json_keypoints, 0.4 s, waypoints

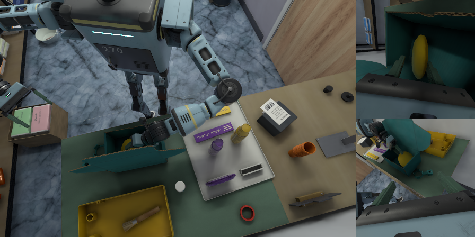R 453 -252 284, 32 75 -58, 92 -40 0, 110. L 491 110 103, 24 -63 -74, -26 69 -67, 55. Base. Camera 638 373 940, -36 -9 -93, -18 98 -3
{"right": {"points": [414.9, -341.6, 354.2, 393.8, -226.2, 284.4, 513.1, -277.8, 284.1]}, "left": {"points": [462.8, 185.2, 191.3, 481.7, 135.5, 77.5, 500.7, 83.7, 127.8]}, "base": [0.0, 0.0, 0.000]}

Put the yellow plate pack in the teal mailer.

{"left": {"points": [464.8, 181.0, 182.7, 473.9, 158.3, 52.0, 505.8, 71.4, 119.6]}}
